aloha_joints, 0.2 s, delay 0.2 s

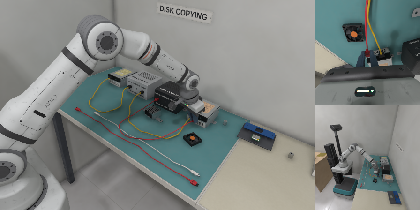R joints 13 41 85 1 34 -3, 733 -155 81, 34 -7 -94, 19 98 -1, 14. Torso joints 409. Base. Camera 44 -546 637, 63 56 -54, 70 -72 7
[0.229, 0.715, 1.480, 0.011, 0.594, -0.047, 0.12, 0.409, 0.000, 0.000, 0.000]

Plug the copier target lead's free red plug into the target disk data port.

[0.253, 0.805, 1.364, 0.202, 0.642, -0.487, 0.00, 0.409, 0.000, 0.000, 0.000]
